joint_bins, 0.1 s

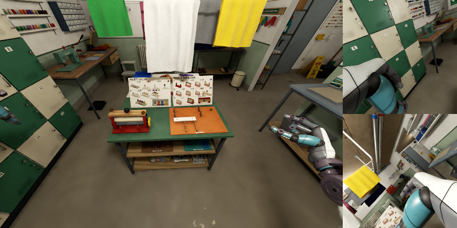R joints -22 28 42 135 45 -21 82, 474 -504 387, 86 50 -8, 51 -85 16, 59, tips 22 2 153, 22 109 155, 8 55 93. L joints 13 62 23 103 29 -80 60, 599 766 351, 28 7 -96, -48 -86 -20, 34, tips 22 -30 153, 30 -85 154, 6 -85 154. Torso joints 539. Base. Head -3 41. Camera 150 -5 745, 75 -4 -66, -5 -100 0

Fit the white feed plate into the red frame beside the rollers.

134 134 118 125 122 123 123 98 128 130 127 129 125 123 128 128 128 137 124 121 132 128 118 141 63 127 134 129 128 126 129 128 128 129 128 128 128 128 128 128
